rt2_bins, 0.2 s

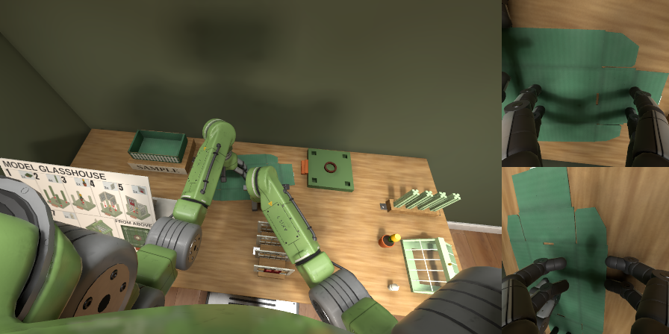R 439 29 789, 32 5 -95, -93 -17 -32, 50, tips 18 -32 130, 18 34 131, -18 34 131, -18 -32 131. L 485 156 794, 1 1 -100, -18 98 0, 126, tips 18 74 147, 18 -74 147, -18 -74 147, -18 74 147. Base. Head 8 60. Camera 93 9 1561, 50 7 -87, 14 -99 0

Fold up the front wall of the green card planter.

0 127 128 133 132 111 128 184 128 128 128 128 128 128 128 128 128 128 128 128 128 128 128 128 128 128 19 128 128 128 128 128 128 128 128 128 128 128 128 128 128 128 128 128
